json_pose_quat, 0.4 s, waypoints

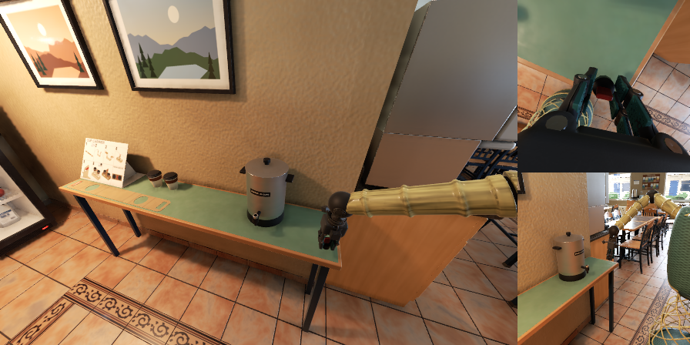R 680 -69 850, 14 3 -99, 20 -98 0, 33. Base. Camera 135 30 1454, 82 30 -50, 34 -94 0
{"arm": {"position": [0.680, -0.069, 0.850], "rotation": [0.009, -0.992, -0.101, -0.072], "gripper": 0.033}, "base": [0.000, 0.000, 0.000]}

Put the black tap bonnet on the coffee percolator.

{"arm": {"position": [0.674, 0.071, 0.935], "rotation": [0.004, -0.996, -0.053, -0.071], "gripper": 0.023}}
